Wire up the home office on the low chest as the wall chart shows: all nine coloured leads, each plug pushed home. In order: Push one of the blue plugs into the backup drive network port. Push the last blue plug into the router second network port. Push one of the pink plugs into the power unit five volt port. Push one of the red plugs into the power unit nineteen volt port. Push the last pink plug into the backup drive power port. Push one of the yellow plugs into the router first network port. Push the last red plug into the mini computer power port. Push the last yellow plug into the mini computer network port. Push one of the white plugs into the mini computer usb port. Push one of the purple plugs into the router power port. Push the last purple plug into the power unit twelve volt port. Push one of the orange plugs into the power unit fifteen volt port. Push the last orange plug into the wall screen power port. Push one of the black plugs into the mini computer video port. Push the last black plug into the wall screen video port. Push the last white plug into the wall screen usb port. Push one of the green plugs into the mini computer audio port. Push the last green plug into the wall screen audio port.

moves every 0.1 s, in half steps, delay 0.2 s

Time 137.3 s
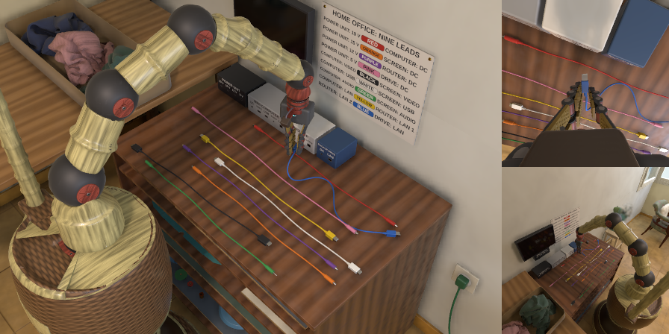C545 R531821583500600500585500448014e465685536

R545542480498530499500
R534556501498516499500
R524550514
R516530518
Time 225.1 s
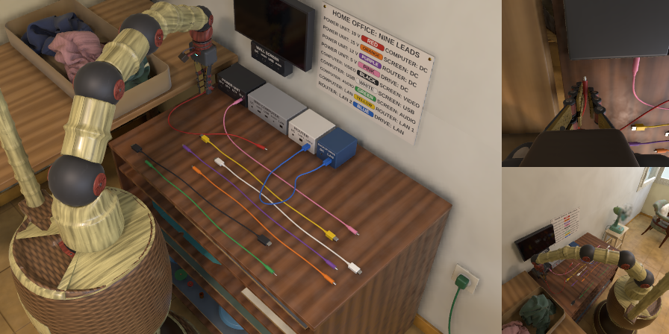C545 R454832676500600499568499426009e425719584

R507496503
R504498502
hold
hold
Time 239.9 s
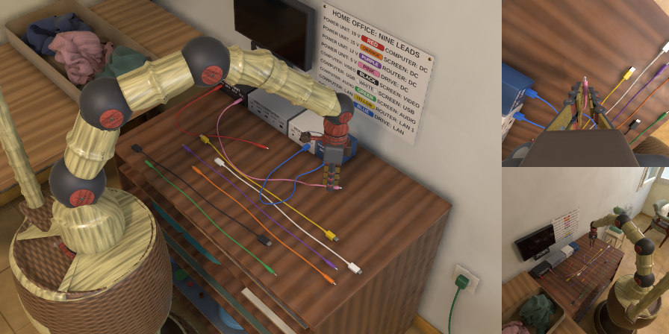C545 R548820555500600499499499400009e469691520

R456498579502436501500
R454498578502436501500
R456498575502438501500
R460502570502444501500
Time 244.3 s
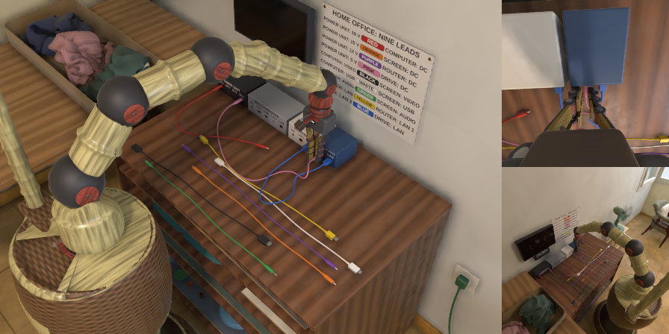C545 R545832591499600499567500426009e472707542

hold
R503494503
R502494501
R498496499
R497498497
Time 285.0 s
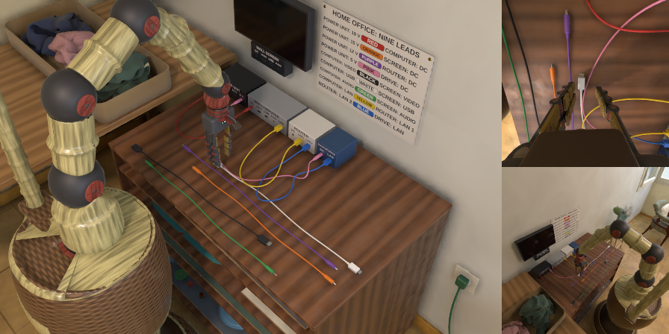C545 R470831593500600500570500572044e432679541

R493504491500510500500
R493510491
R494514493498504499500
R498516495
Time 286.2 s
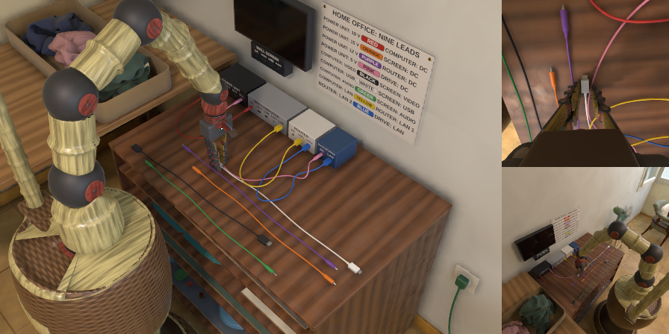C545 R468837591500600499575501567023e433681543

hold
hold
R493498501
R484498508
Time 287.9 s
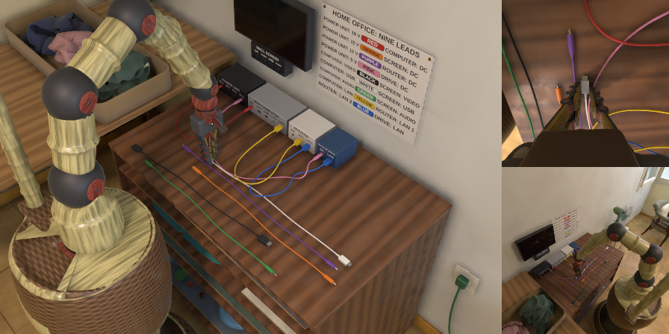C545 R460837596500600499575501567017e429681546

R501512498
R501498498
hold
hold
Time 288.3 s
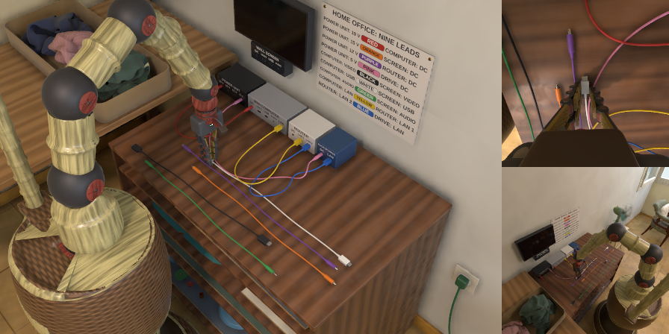C545 R460837596500600499575501567017e429682546

hold
hold
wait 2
R500500496500500500495
hold
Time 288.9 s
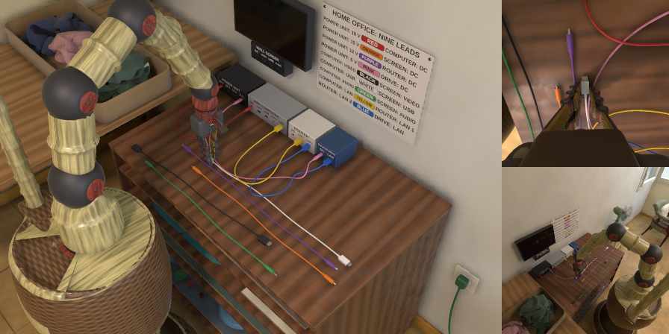C545 R461837596500600500575500567017e429681546

hold
R499500497500500500500
hold
hold
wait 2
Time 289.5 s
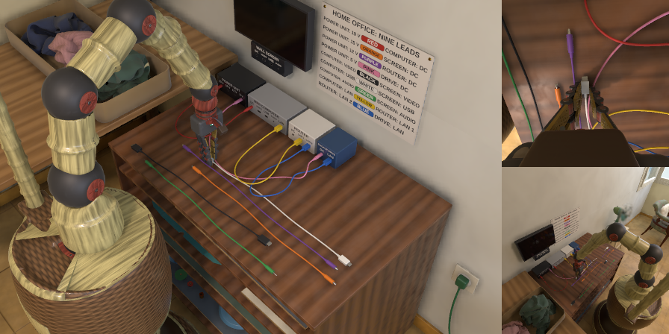C545 R461837596500600500575500567016e429681546

R499482497500502500500
R502464501500506500490
R514444512500520500500
R527440524500538500500
R537440537500552500500
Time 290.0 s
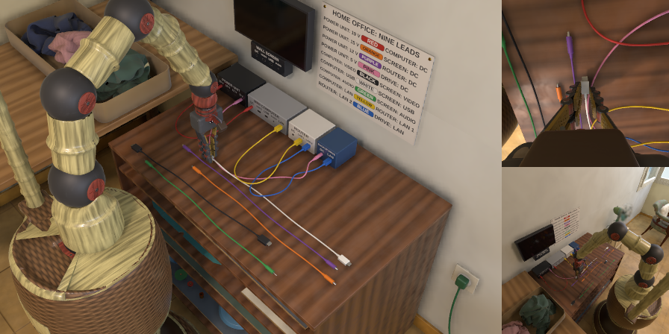C545 R462830598500600500581500559016e428678544

R541446541500558500500
R542456544500560500500
R541468543500562500500
R541482543500562500500
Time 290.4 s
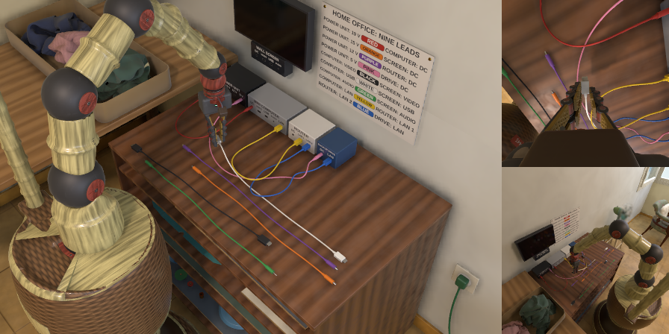C545 R469821606500600500596500527016e430677544

R541490541501562498500
R541496541501562498500
R541498541501562498500
R541500541501560498500
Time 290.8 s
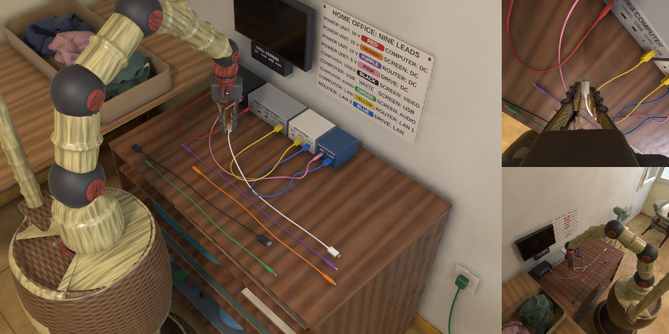C545 R479819616500600499598500478016e434680549

R541498543501560498500
R541498543503560499500
R540504540503556499500
R538526538501544498500
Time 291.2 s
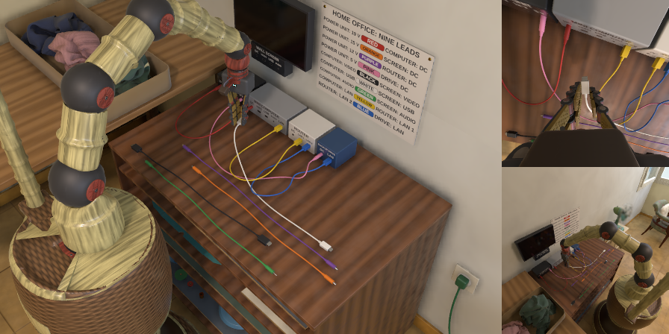C545 R487820625500600499580500440016e439687555

R536546534500530500500
R530554528
R525546519503504499500
R518526514
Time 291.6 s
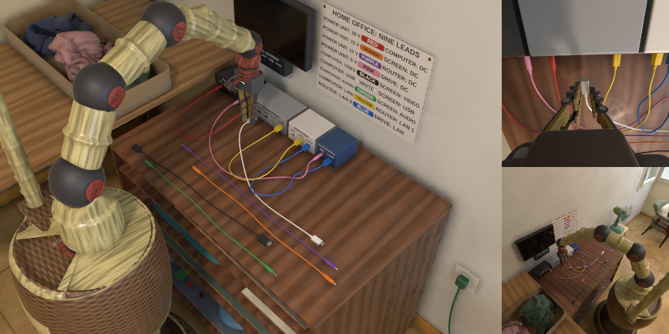C545 R494828631499600499568500426016e445697561

R513508510
R511496509
R507498503
hold
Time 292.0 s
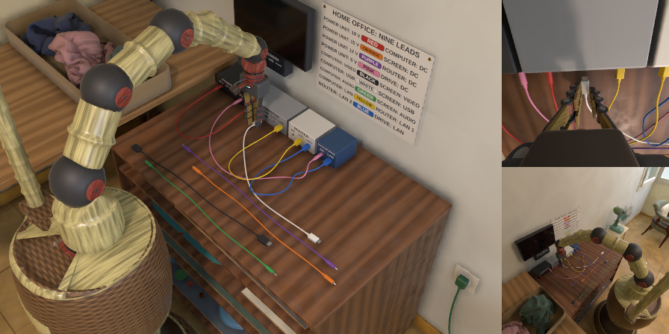C545 R497831634500600500568500426016e447702564

hold
R501494498
hold
hold
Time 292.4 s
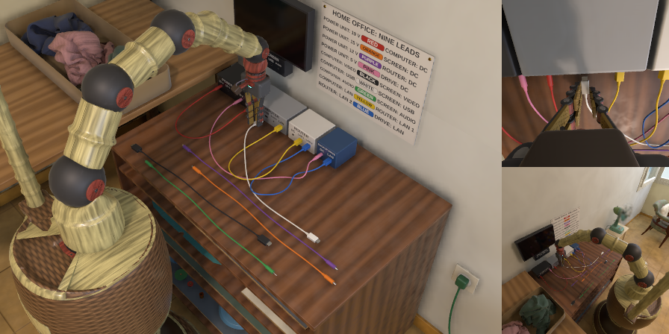C545 R497832635500600500568500426016e448702564

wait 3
R500494500
R503494503
R506494507
R508494506
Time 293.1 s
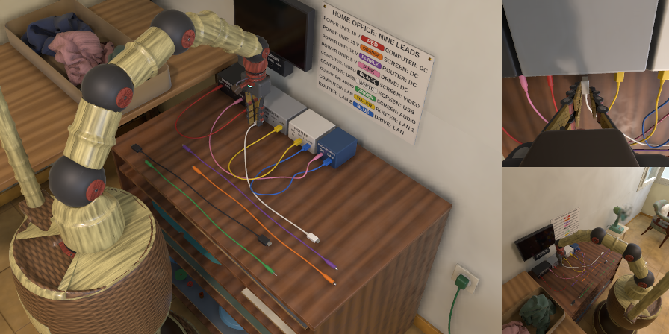C545 R498831635500600500568500426016e448702564

R508494506
R507496505
R507496505
R508496506
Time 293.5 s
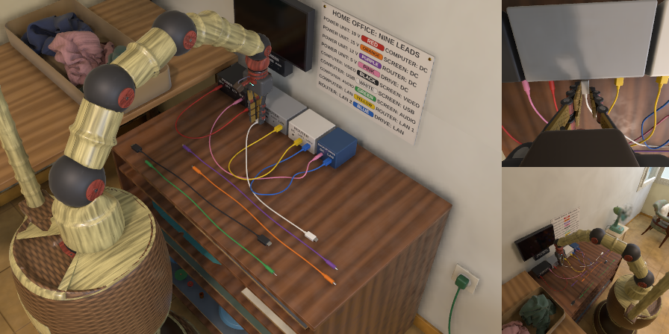C545 R499831637499600500568500426016e449704565

R508494506
R510494508503500499500
R513494510
R514492512
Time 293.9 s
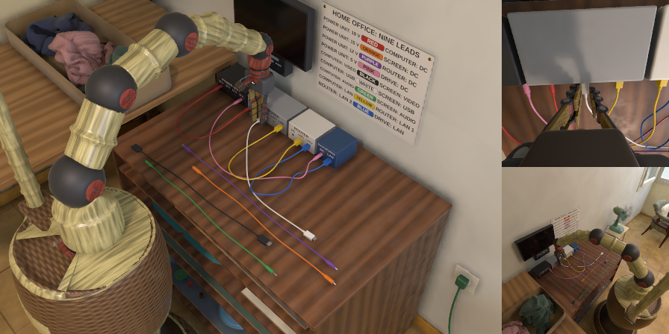C545 R501831638499600499568500426016e449705566

R514492512
hold
hold
R505494504
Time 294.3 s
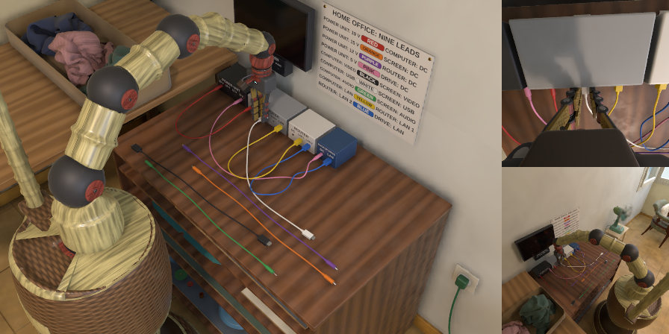C545 R502831639498600499568500426016e450707566

R502494501
R500496500
R499496497
R499496497
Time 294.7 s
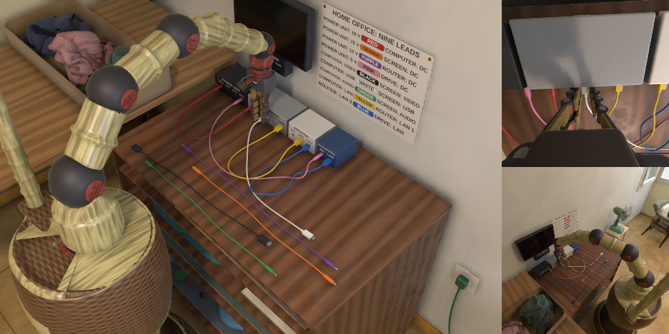C545 R502831639499600500568500426016e450706566

R499496497501500498510
R499496497500500500506
hold
hold
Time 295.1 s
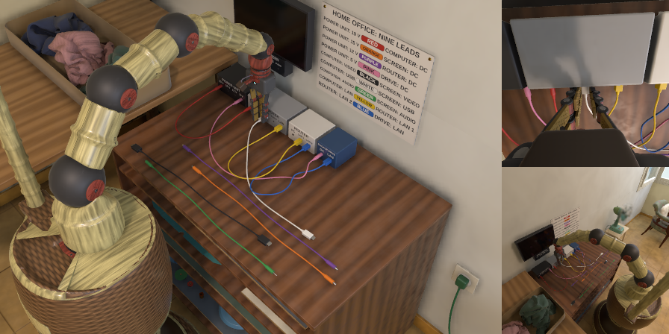C545 R502831639500600500568500426016e450705566

hold
hold
hold
hold
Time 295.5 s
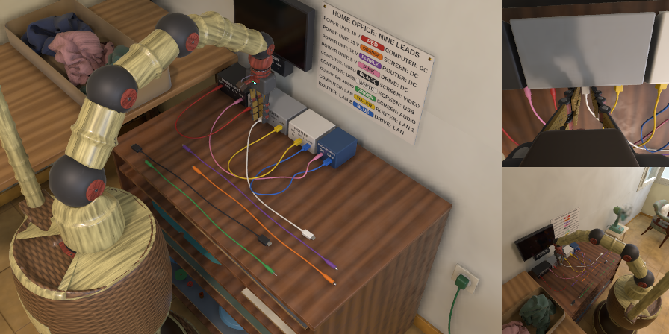C545 R501831639500600500568500426022e450705566

R499478497
R499460493500500500522
R502442479501506498500
R506444459500512500500
R516460440500518500500
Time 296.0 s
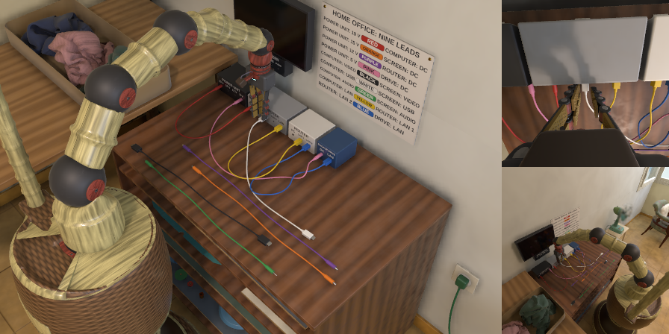C545 R502824636500600500566500425022e448701563

R524482421499524502500
R530498402499530502500
R533498395500534500500
R533498390500536500500
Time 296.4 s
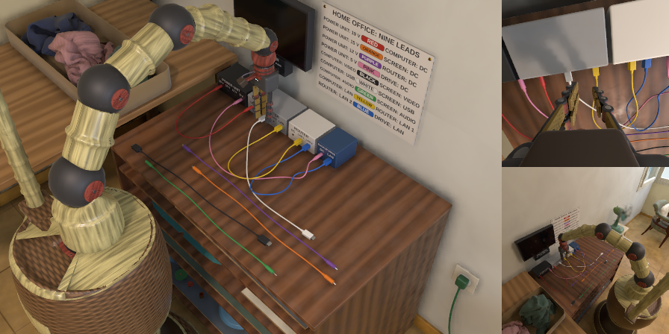C545 R506820623500600500554500416038e450693555

R533498390498536499500
R533498390498536499500
R535498391498536499500
R533498390500536500500
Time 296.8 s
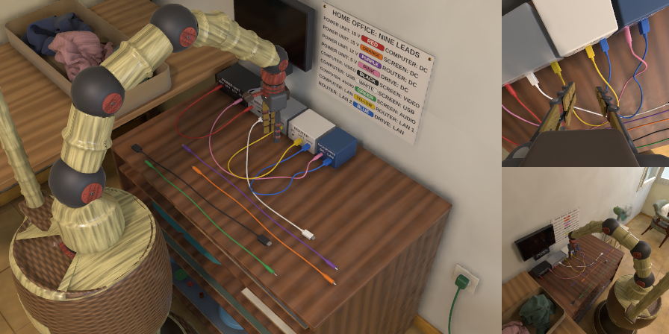C545 R513821601500600501531501405044e452686543

R533498390499534502500
R535498391498534499500
R535500391498534499500
R533500390498536499500
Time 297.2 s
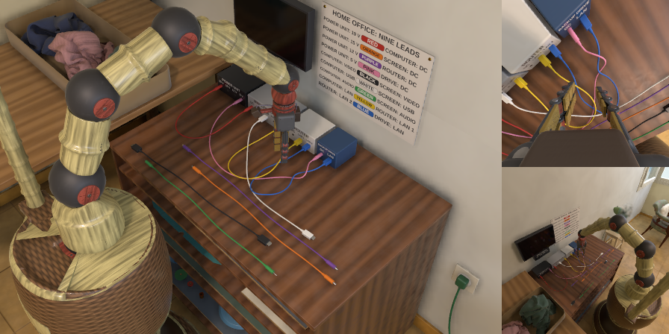C545 R520821579500600501506501400044e455683532

R534498393498536499500
R532500392497536501500
R532498392497534501500
R533498390498534499500
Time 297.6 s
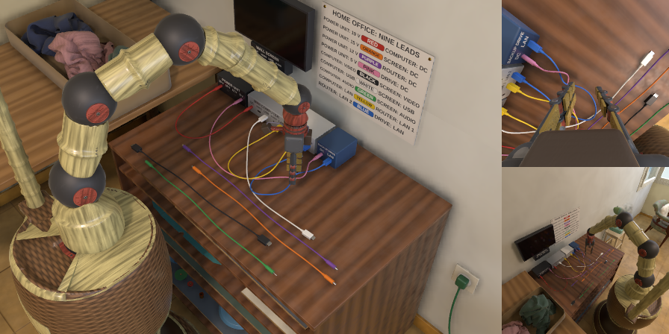C545 R527822557500600501481501402044e458681521

R532498392498536499500
R532500392498536499500
R534500393498536499500
R534500393498534499500
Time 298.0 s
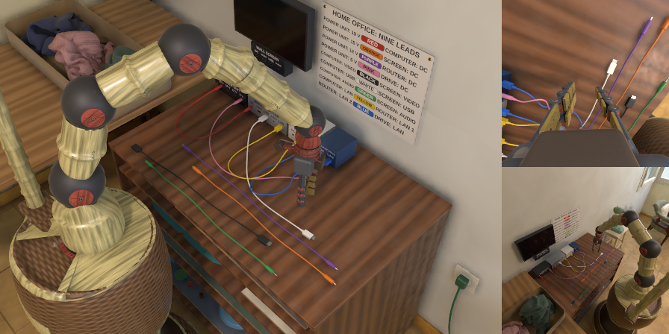C545 R535822531500600501454501411044e462680510

R533498395498534499500
R531500394498534499500
R531506396498532499500
R526522407498524499500
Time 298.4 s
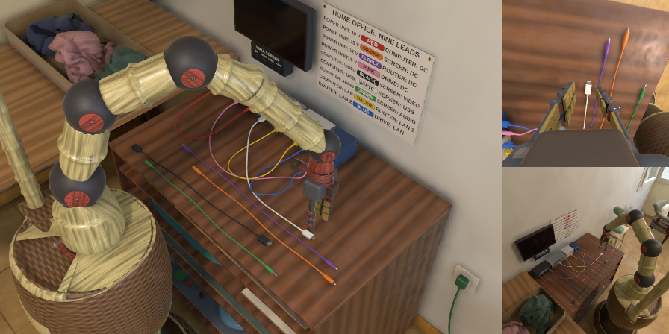C545 R541823512500600501436501423044e466681500

R522536427498516499500
R514538452498508499500
R508530471
R503516488
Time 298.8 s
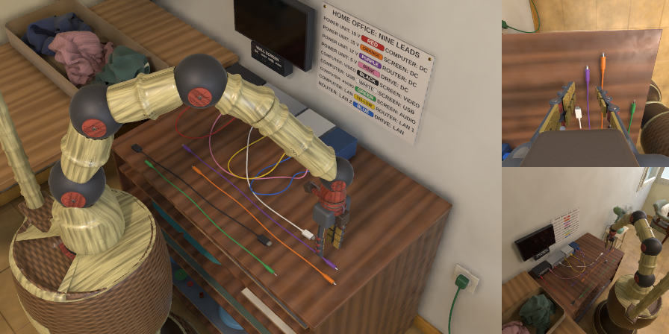C545 R546830496499600501426500432044e471686492

hold
R497496501
hold
hold
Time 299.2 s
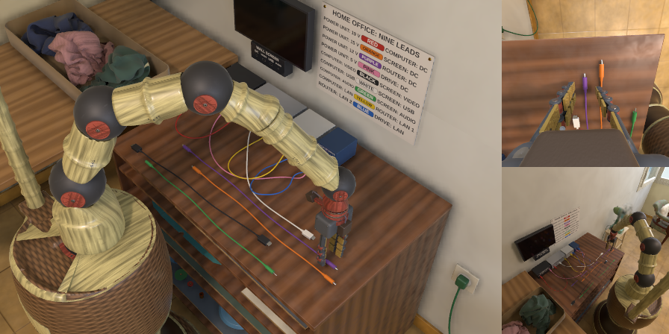C545 R547832495500600500426500432044e472688491

hold
hold
hold
R497496503
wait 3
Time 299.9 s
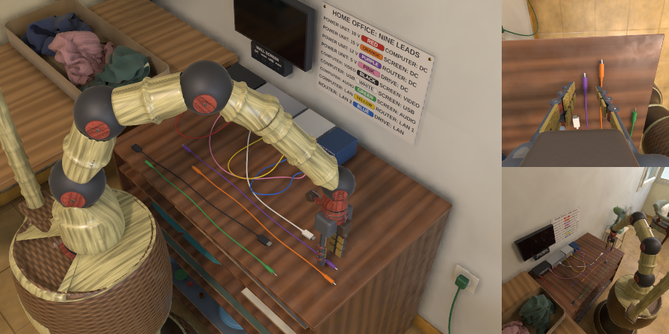C545 R547832495500600500427500432044e472688492

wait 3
R498506499500502500477
R499516497498504499500
R499522497
R498520499
R497518501501500498500
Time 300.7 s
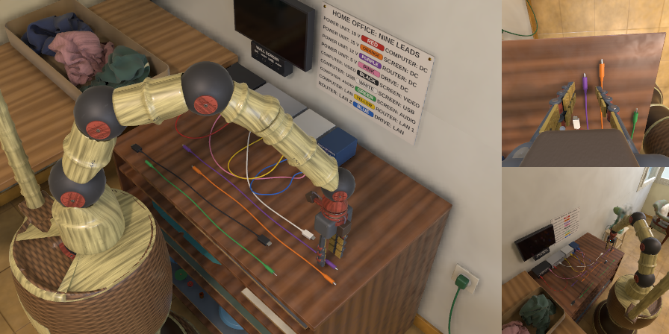C545 R547834495500600500425500433042e474690492

R498514499
R498506499
hold
hold
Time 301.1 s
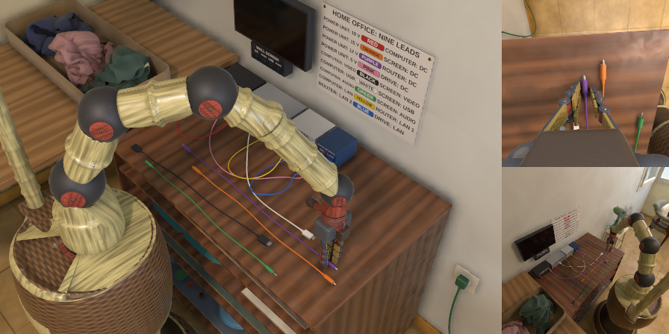C545 R547838495500600500425500433021e475692492

R498500499500500500487
hold
hold
hold
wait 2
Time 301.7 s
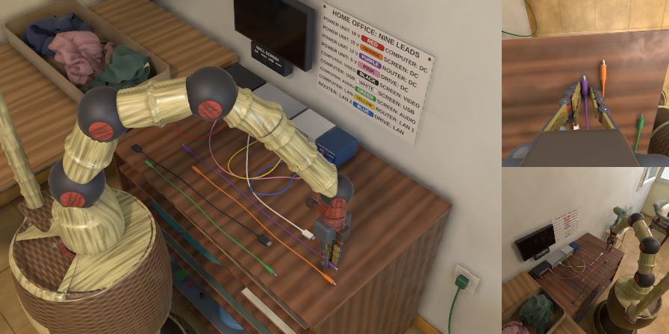C545 R547838495501600500425501433017e475692492

hold
hold
hold
hold
R497480501
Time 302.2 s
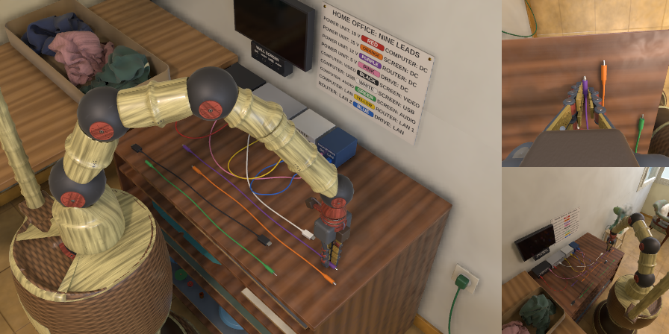C545 R547838495501600500425501433010e475692492

R497458503500498500495
R497428512500496500495
R489410521500492500495
R488396530500488500500
R486390533499486502500
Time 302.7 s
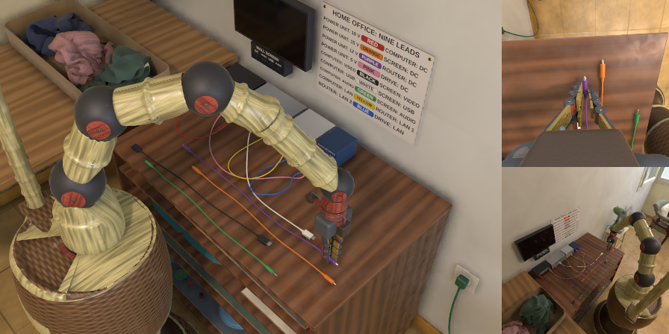C545 R546829496501600500427501432010e470684493

R489388537499486502500
R489388537499486502500
R486390540499482502500
R482394549499480502500
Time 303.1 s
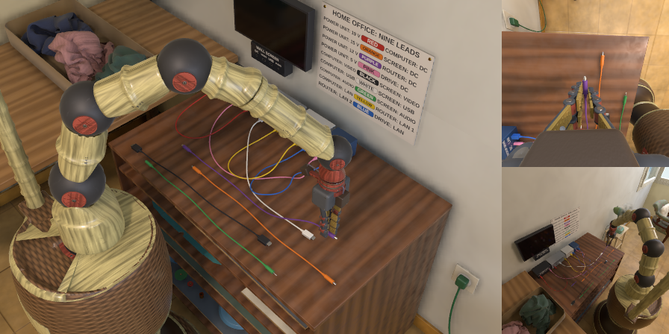C545 R544808503501600500433500425009e459673495

R476414568502472501500
R471440585502464501500
R467478599499458502500
R467506605499456502500
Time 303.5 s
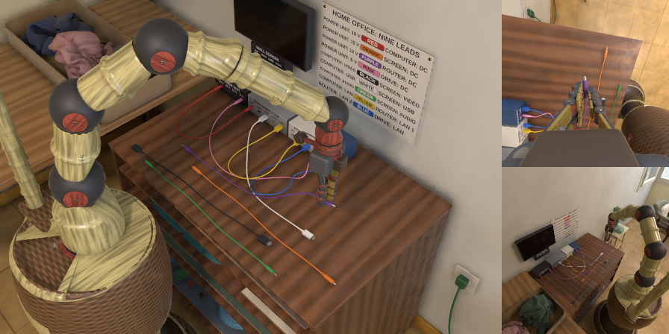C545 R540788517501600500450500413009e450665500

R466530607501456503500
R466536603502458501500
R465540600503458499500
R465540600503458499500
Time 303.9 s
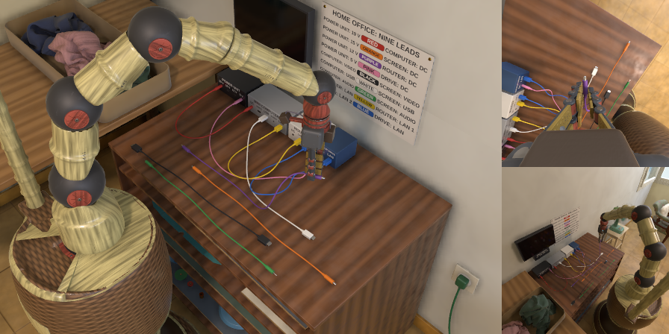C545 R534791536500600499475499403009e450667509

R466540603503458499500
R466540603502458501500
R466542603502458501500
R467540601502458501500
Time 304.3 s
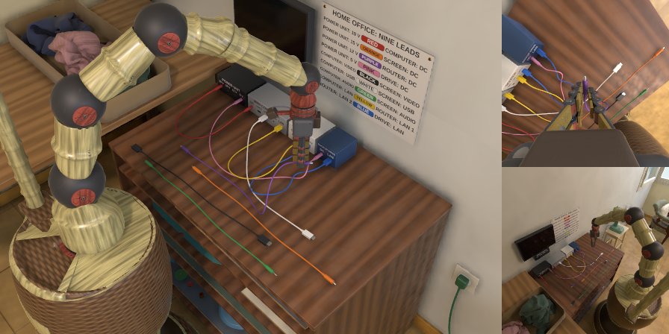C545 R527801559500600499508499400009e451671519

R467540601503458499500
R467540599503456499500
R467540601502456501500
R467540599502458501500
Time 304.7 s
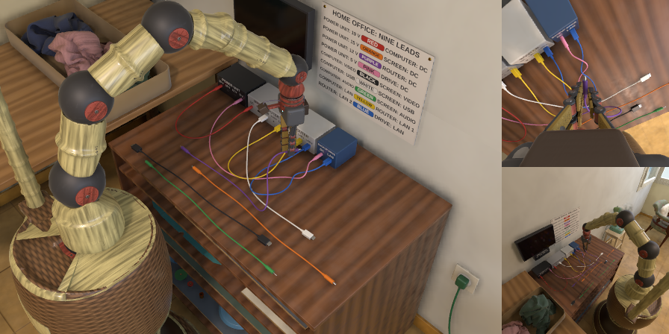C545 R521809577501600499533499406009e452677531

R471540596502462501500
R476542588503464499500
R490550572503472499500
R504560552503484499500
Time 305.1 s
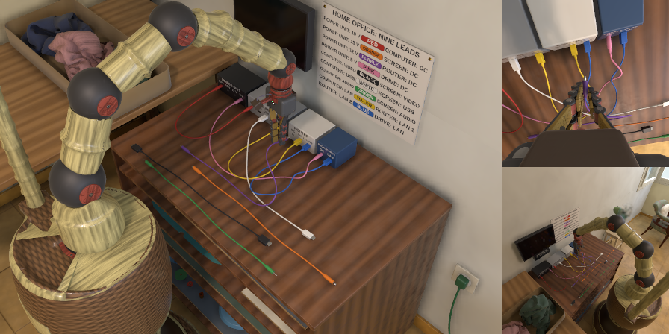C545 R514819600500600499561499421009e453686543

R517560533502492501500
R519550521
R518528514503500499500
R516508509
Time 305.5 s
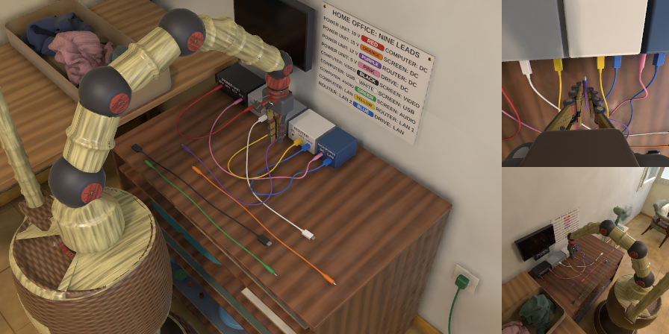C545 R516831609500600499568499427009e457697551

R512496507
R509496504
hold
R503498499
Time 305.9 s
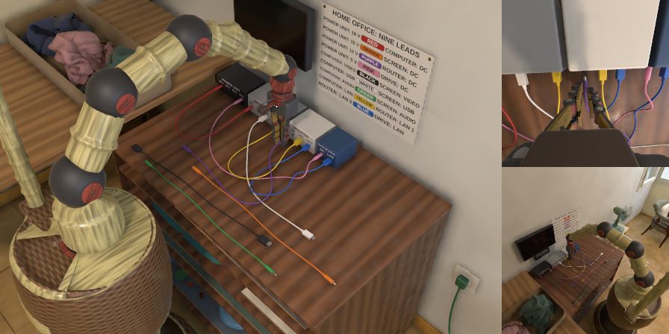C545 R519832611500600500568500426009e459699552

hold
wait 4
R500496496
R500496494
hold
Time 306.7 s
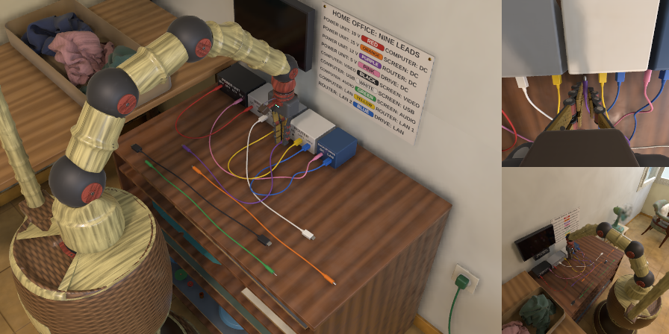C545 R519833611501600500567500426009e459699552

hold
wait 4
R502496501
R503496503
R506496507
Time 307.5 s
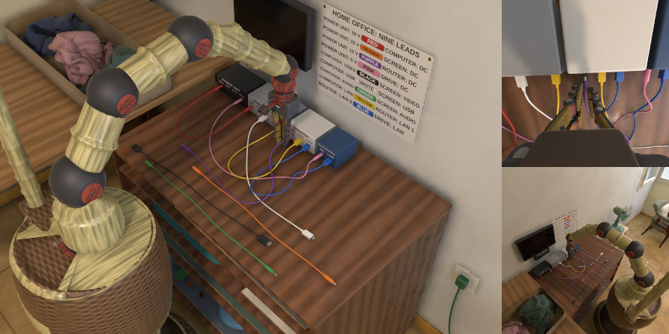C545 R520832611501600500567500426009e459699552

R505496509502500501500
R508496508
R507496505
R508496506
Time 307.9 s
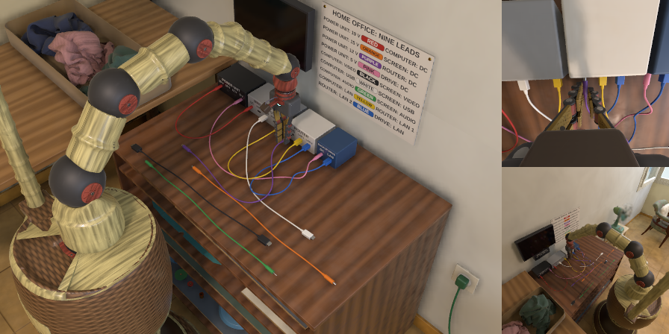C545 R521832613500600500568500426009e460701553

R508496506
R510494506
R510494506
R513494510
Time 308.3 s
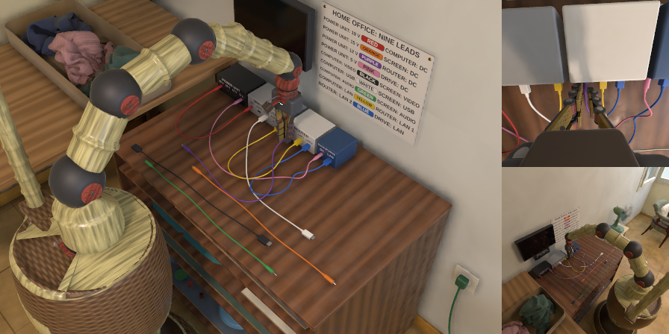C545 R522832614499600500568500426009e461702553

R515492511
R515492511
R513492510
hold
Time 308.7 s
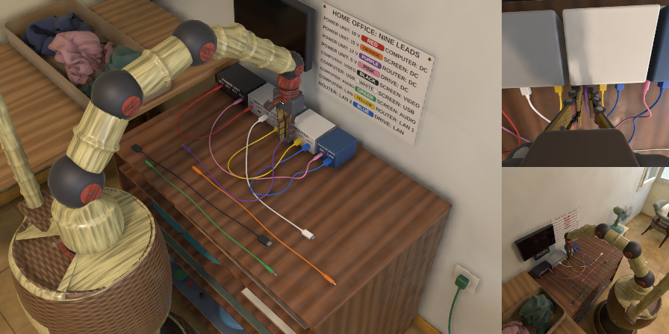C545 R523832615499600499568500426009e462704554

hold
R506494502
R504494502
R501496498
R499496497
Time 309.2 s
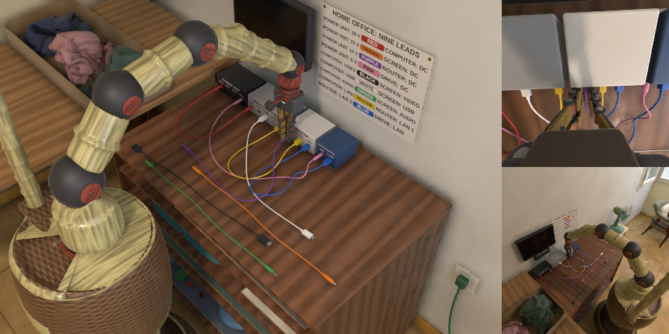C545 R523832615499600500568500426009e461704554

hold
R499496497500500500510
R499496497500500500507
hold
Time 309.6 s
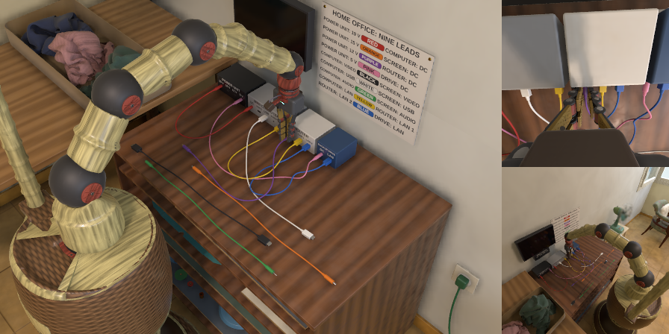C545 R523832615500600500568500426009e461703554

hold
hold
hold
hold
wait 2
